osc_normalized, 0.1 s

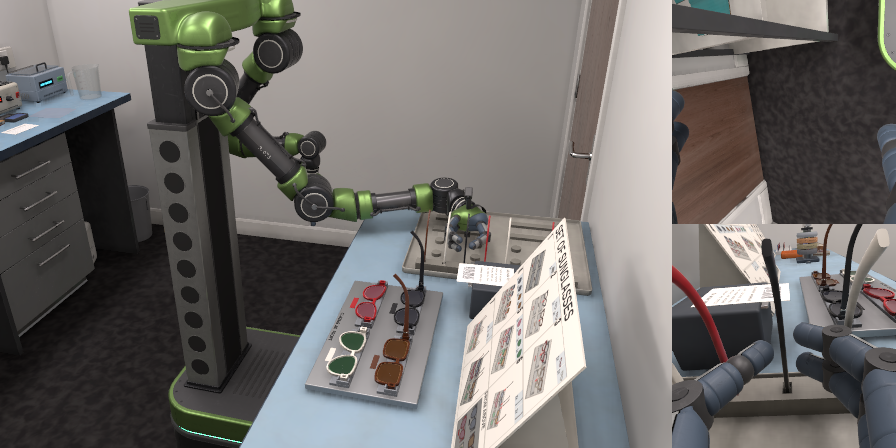R 697 -248 972, 3 -100 -8, -100 -3 2, 14, tips 0 -16 146, 12 15 147, -12 15 147. L 235 193 788, 51 -16 -84, -82 20 -53, 126, tips 0 75 145, 12 -74 147, -12 -74 147. Base. Camera 760 -1543 1652, -25 86 -44, 96 27 -2

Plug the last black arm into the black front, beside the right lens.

[0.001, -0.004, -0.001, 0.000, 0.000, 0.000, 0.78, 0.000, 0.000, 0.000, 0.000, 0.000, 0.000, 0.000, 0.000, 0.000, 0.000, 0.000, 0.000, 0.000, 0.000, 0.000, -1.00, 0.000, 0.000, 0.000, 0.000, 0.000, 0.000, 0.000, 0.000, 0.000, 0.000, 0.000, 0.000]
